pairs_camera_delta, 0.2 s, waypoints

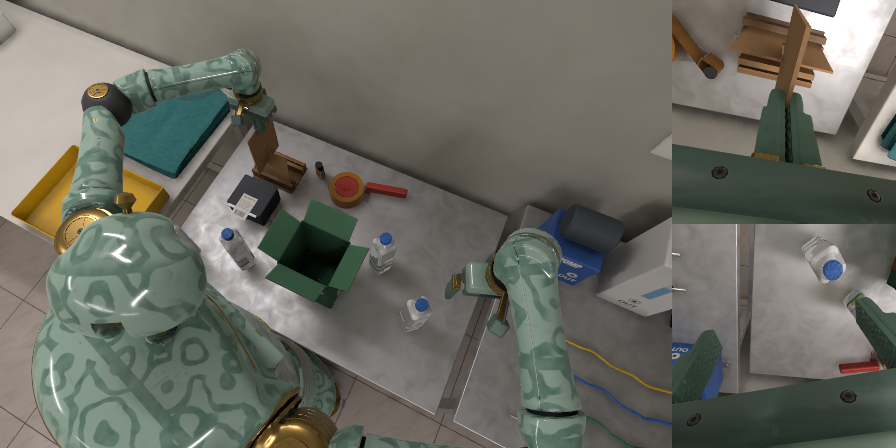R 274 136 761, 1 41 91, -99 -10 6, 110. L -208 -262 1097, 3 42 91, -89 -40 21, 2. Base. Camera 1887, -2 -40 -91

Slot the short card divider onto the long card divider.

R: position x=+0 y=+0 z=+0 | L: position x=+0 y=+12 z=+24 rotation rx=+0.1 ry=+0.1 rz=-0.1 grip=+1 | base forward=+0 left=+0 turn_left=+0.0
